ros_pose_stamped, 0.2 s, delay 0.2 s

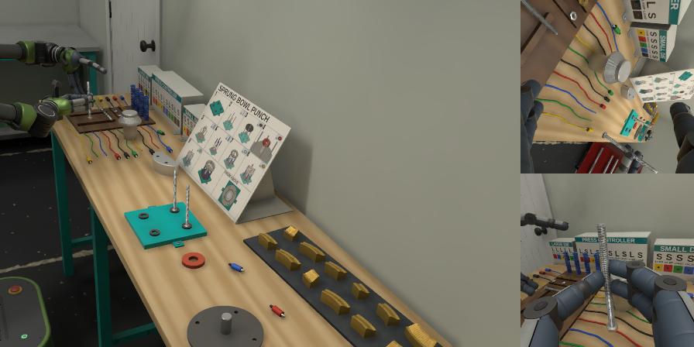R 437 23 178, 89 46 0, 46 -89 0, 2, tips 0 -10 145, 12 9 146, -12 9 146. L 493 197 166, 50 -62 -61, 43 -43 79, 126, tips 0 75 145, 12 -74 147, -12 -74 147. Base. Camera 99 -1706 783, 45 77 -44, 88 -47 9
right_pose: {position: {x: 0.4375, y: 0.0230, z: 0.1782}, orientation: {x: -0.688, y: -0.166, z: -0.687, w: 0.166}}
right_gripper: {position: 0.0021}
right_thumb: {thumb_x: 0.0000, thumb_y: -0.0101, thumb_z: 0.1448}
right_index: {index_x: 0.0115, index_y: 0.0090, index_z: 0.1463}
right_middle: {middle_x: -0.0115, middle_y: 0.0091, middle_z: 0.1462}
left_pose: {position: {x: 0.4927, y: 0.1972, z: 0.1661}, orientation: {x: 0.836, y: 0.325, z: 0.132, w: 0.423}}
left_gripper: {position: 0.1261}
left_thumb: {thumb_x: 0.0000, thumb_y: 0.0752, thumb_z: 0.1454}
left_index: {index_x: 0.0115, index_y: -0.0741, index_z: 0.1465}
left_middle: {middle_x: -0.0115, middle_y: -0.0741, middle_z: 0.1465}
base: {forward: 0.0000, left: 0.0000, turn_left: 0.000}

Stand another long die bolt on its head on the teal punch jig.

right_pose: {position: {x: 0.4379, y: 0.0217, z: 0.1781}, orientation: {x: -0.688, y: -0.166, z: -0.687, w: 0.167}}
right_gripper: {position: 0.0000}
right_thumb: {thumb_x: 0.0000, thumb_y: 0.0045, thumb_z: 0.1379}
right_index: {index_x: 0.0115, index_y: -0.0037, index_z: 0.1405}
right_middle: {middle_x: -0.0115, middle_y: -0.0037, middle_z: 0.1404}
left_pose: {position: {x: 0.4932, y: 0.1960, z: 0.1661}, orientation: {x: 0.836, y: 0.325, z: 0.132, w: 0.422}}
base: {forward: 0.0047, left: -0.1152, turn_left: 0.002}
